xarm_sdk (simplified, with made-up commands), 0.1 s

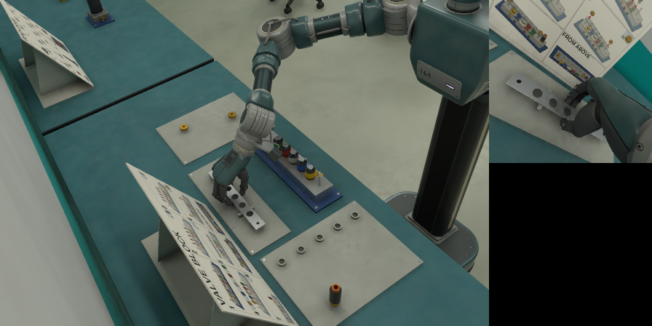R 644 -141 825, 0 0 -100, 100 0 0, 28, tips 15 24 125, 24 67 125, 6 67 125, -10 40 66, -22 39 59. Base. Camera 957 577 1733, -31 -63 -71, -84 54 -11
arm.set_servo_cartesian([643.7, -140.6, 824.8, -179.9, -0.1, 90.1])
arm.set_gripper_position(249)
arm.move_thumb(15.3, 23.8, 124.5)
arm.move_index(23.7, 66.8, 125.4)
arm.move_middle(6.0, 67.1, 125.4)
arm.move_ring(-9.8, 40.3, 65.9)
arm.move_little(-21.6, 38.9, 59.4)
base.move(0.0, 0.0, 0.0)

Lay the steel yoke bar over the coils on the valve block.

arm.set_servo_cartesian([643.2, -140.6, 825.8, -179.9, -0.1, 90.0])
arm.set_gripper_position(97)
arm.move_thumb(16.3, 39.1, 120.5)
arm.move_index(22.7, 61.5, 123.9)
arm.move_middle(6.0, 61.2, 122.9)
arm.move_ring(-9.8, 40.3, 63.5)
arm.move_little(-20.6, 38.9, 57.4)
base.move(0.0, -0.1, 0.0)
